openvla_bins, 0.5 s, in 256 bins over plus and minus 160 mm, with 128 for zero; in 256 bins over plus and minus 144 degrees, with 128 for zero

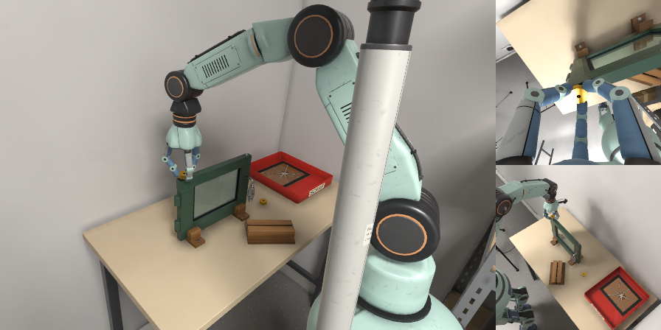R -182 24 865, -11 88 46, 99 15 -5, 23, tips 0 -19 146, 19 5 146, -13 15 145. Base. Camera 1450, 11 -88 -46

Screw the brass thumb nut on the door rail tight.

128 128 129 127 133 131 12 128 126 129 130 130 129 125 126 128 128 128 128
